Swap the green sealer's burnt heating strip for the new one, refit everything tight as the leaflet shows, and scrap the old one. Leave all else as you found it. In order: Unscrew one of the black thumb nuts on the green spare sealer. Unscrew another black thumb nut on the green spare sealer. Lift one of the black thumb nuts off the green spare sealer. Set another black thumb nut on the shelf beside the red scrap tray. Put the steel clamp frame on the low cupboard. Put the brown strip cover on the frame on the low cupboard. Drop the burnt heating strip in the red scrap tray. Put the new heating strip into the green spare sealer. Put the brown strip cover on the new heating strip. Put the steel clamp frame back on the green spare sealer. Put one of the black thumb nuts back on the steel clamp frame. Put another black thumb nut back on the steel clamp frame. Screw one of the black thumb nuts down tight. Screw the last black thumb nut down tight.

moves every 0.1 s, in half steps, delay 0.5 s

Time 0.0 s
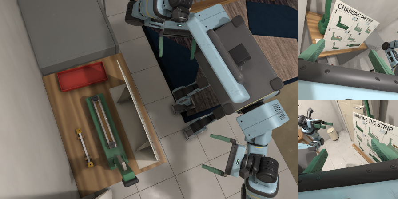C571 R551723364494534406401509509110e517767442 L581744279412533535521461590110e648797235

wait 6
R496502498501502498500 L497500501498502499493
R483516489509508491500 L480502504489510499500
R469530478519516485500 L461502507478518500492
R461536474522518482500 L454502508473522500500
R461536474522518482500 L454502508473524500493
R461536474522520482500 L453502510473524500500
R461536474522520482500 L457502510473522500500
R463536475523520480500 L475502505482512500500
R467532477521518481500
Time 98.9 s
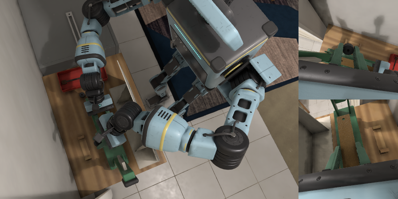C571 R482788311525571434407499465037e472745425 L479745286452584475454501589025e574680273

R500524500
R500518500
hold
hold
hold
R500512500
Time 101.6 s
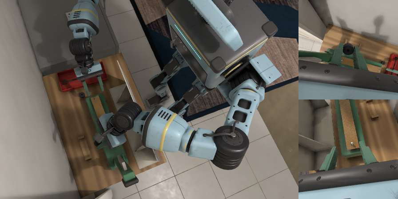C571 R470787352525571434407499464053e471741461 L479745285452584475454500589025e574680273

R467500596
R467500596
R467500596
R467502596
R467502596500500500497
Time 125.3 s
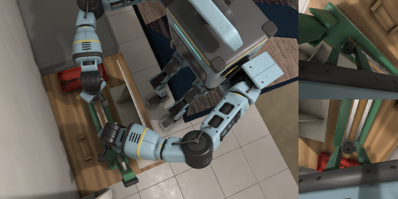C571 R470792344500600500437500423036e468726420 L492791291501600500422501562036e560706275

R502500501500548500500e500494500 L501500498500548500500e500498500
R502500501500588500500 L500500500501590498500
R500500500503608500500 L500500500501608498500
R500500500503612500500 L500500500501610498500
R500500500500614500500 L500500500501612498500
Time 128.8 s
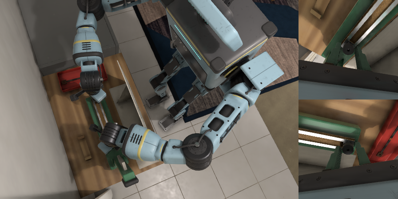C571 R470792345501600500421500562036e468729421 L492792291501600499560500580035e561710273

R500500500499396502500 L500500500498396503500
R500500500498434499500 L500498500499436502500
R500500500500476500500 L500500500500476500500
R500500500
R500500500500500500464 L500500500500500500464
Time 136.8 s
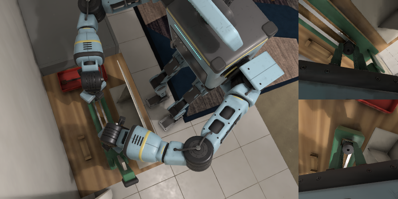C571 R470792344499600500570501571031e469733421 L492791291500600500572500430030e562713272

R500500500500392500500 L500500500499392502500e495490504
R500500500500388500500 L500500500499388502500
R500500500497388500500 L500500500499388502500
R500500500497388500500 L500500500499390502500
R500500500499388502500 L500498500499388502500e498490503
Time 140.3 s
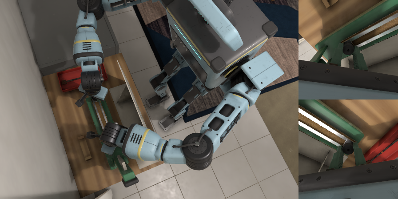C571 R470792344499600500412499547025e468728421 L492792291500600499546501589025e561709273

R500500500501612498500 L502500501501612496500
R500500500501612498500 L502500501501612496500
R500500500501604498500 L502500501501604496500
R500500500501566498500 L502500501501566496500
R500500500501526498500
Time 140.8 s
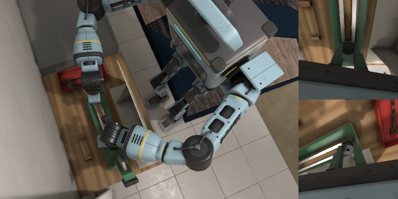C571 R470792344499600500497500600025e469730421 L492792291500600499600500504025e562712272

L502500501500504497500
hold
hold
R500500500501498498511 L502500501500500497511
hold
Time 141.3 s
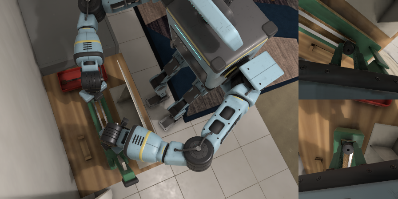C571 R470792344499600500576501564025e469732421 L492792291499600500565500424025e563714272

L500500500
R500500500500500500500
R500500500500492500500 L500500500500492500500
R499500502500454500500 L500500500499452502500
R502500501500412500500 L500500500499412502500e496490502
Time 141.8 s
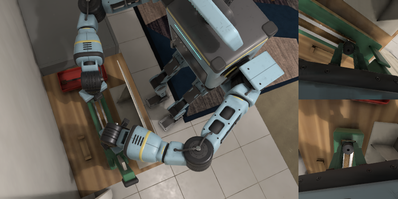C571 R470792344500600500578500563032e469732421 L492792291500600500564500423032e563714272

R500500500499392502500 L500500500499392502500
R500500500497388500500 L500500500499388502500
R500498500498388499500 L500498500499388502500
R502500501500390500500 L498498499499388502500e498490503
R500500500499388502500 L498500499498388503500
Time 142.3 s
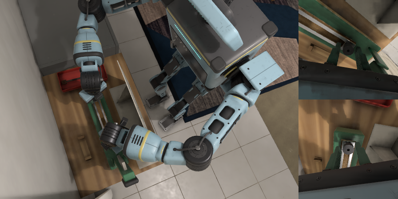C571 R470792344500600500568500573036e469732421 L492792291500600500574500433036e562714272

R500500500499388502500 L500500500498390503500
R500500500500388500500e498486499 L502500501499390502500
R500500500500388500500 L500500500499388502500
R500500500498388499500 L500500500499388502500e497488505
R500500500498388499500 L500500500499388502500
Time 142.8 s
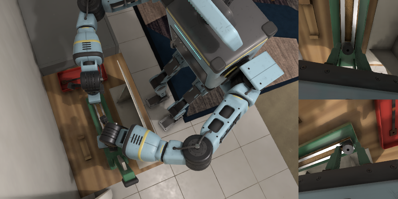C571 R470792344500600500472500596036e469730421 L492792291501600500596499529036e561711273

R498498499497388500500 L498498499498388503500
R500500500499388502500 L501502498498388503500
R500500500500390500500 L500500500499388502500e497486505
R500500500500396500500 L500500500499396502500
R500502500500434500500 L500500500499434502500
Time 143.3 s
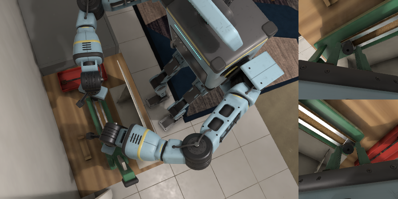C571 R470792344500600500403500524036e468727420 L492792291501600500523500597036e561710274

R500500500500476500500
hold
R500500500500502500464 L500500500500500500464
hold
hold
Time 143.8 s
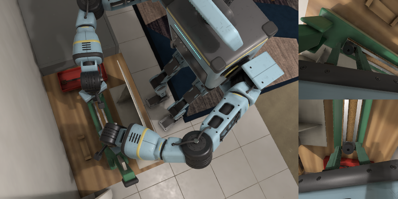C571 R470792344500600500429500430036e468726420 L492792291501600500429501570036e560707275

hold
R502500501500506500500 L500500500500508500500
R500500500500546500500 L500500500501546498500
R500500500500588500500 L500500500501588498500
R500500500500608500500 L500500500501608498500
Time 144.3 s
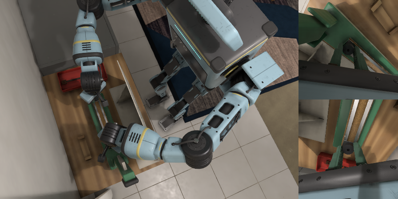C571 R470792344500600500436500423026e468726420 L492792291500600500422500562026e560706275

R500500500501612498500e499500502 L500500500500612497500
R500500500501612498500 L500500500501612496500
R500500500501612498500 L500500500501612496500
R500500500501612498500 L500500500500612497500e500502500
R500500500501612498500 L500500500501612498500
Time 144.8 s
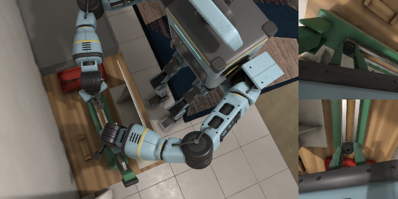C571 R470792344500600500415500448026e468727420 L492792291500600500447500585025e561708274

R500500500501612498500 L500500500502612497500
R500500500501612498500 L500500500502612497500
R500500500501612498500 L500500500502612497500
R500500500501612498500 L502500501502612497500
R500500500501612498500 L502500501502612497500e499502502
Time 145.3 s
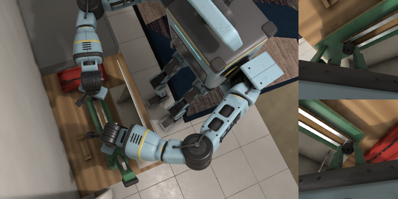C571 R470792344499600500412500547026e468728421 L492792291500600499546500589025e561710273

R500500500501612498500 L502500501501612496500
R499500502501612498500 L502500501501612496500
R499500502501606498510 L502500501501604496510
R500500500501566498500 L502500501501566496500
R500500500501524498500 L500500500500524497500
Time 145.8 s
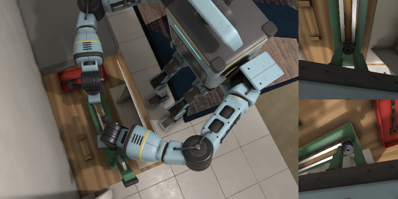C571 R470792344499600500497500600026e469730421 L492792291499600499600501504025e562712272

hold
R500500500500492500500 L500500500500492500500
R500500500500452500500e496488499 L500500500500454500500
R500500500500412500500 L500500500499412502500e496492502
R500500500500392500500 L500500500499392502500
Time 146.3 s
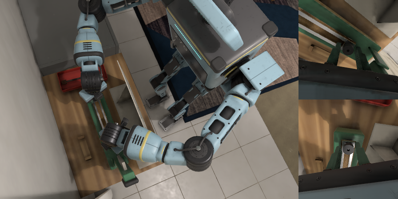C571 R470792344500600500577501564036e469733421 L492792291500600500565500424035e563714272

R500498500499388502500 L500498500499388502500
R502502501499388502500 L500502500499388502500
R500500500498388499500 L500500500499388502500e498490503
R500498500498388499500 L500498500499388502500
R500500500499388502500 L500498500498388503500
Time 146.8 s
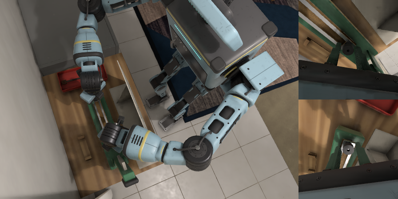C571 R470792344500600500553500585036e469731421 L492792291500600500586499449035e562713272

R500502500499388502500 L500502500499388502500
R500500500500390500500 L500500500499390502500e496490502
R500500500500388500500 L500500500499388502500
R500500500498388499500 L500500500498388503500
R500496500498388499500 L500498500498388503500
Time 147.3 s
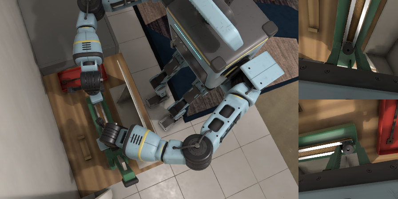C571 R470792344500600500453500588036e469729421 L492792291501600500587500548035e561711273

R500500500499388502500e500488500 L501500498499388502500e497488505
R500500500497388500500 L500500500499388502500
R500500500498396499500 L498498499499396502500
R499502502500434500500 L502502501500434500500
R500500500
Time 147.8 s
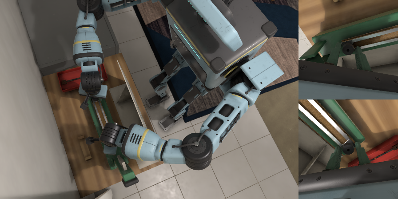C571 R470792344500600500400500504036e468728420 L492792291500600500502500600035e561709274

L500500500
R500500500500500500464 L500500500500500500464
hold
L500500500
hold
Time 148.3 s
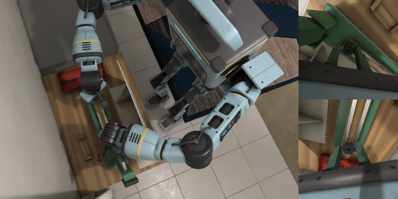C571 R470792344500600500436500424036e468726420 L492792291501600500423501563035e560707274

R502500501501508498500 L500500500500508500500
R502500501501548498500 L500500500500548500500
R502500501501588498500 L500500500501588498500
R502500501503608500500 L500500500501608498500
R500500500503612500500 L500500500501612498500e501504498
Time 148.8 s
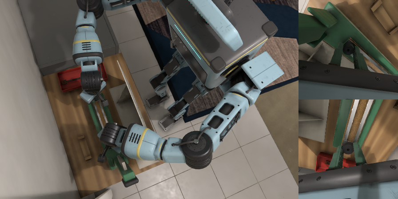C571 R470792344500600500437500422026e468726420 L492792291500600500422500562025e560707274

R500500500501612498500 L500500500500612497500
R500500500501612498500e500500500 L500500500500610497500
R500500500501612498500 L500500500502612497500
R500500500501612498500 L500500500502612497500
R500500500501612498500 L500500500501612498500
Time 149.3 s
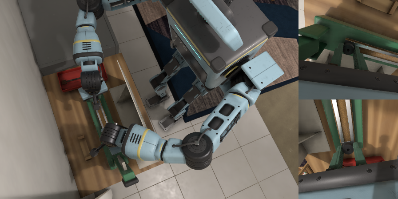C571 R470792344499600500406499467026e468727421 L492792291500600500465500594025e561709274

R500500500501612498500 L500500500501612498500
R500500500501612498500 L500500500502612497500
R499500502501612498500 L502500501501612496500e496502502
R499500502501612498500 L502500501501612496500
R499500502501612498500 L502500501501612496500
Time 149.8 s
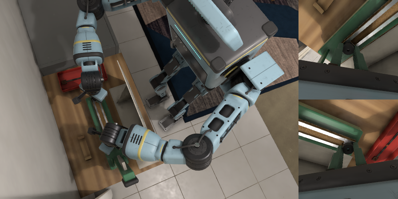C571 R470792344499600500424499565026e468728421 L492792291500600500563500577025e561711273

R499500502503614500500 L502500501501614496500
R499500502503606500500 L502500501501606496500
R500500500500568500500 L500500500501568498500
R500500500500526500500
hold
